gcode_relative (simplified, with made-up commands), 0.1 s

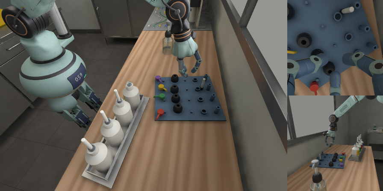R 678 4 168, 25 -1 -97, 61 -78 17, 25, tips 0 -21 147, 18 10 147, -18 10 147. Base. Camera 642 -504 556, -23 64 -73, 97 23 -10

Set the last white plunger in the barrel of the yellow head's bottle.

G91 G1 X16.7 Y12.6 Z-8.2 A0.0 B-0.3 C0.1 S26.0
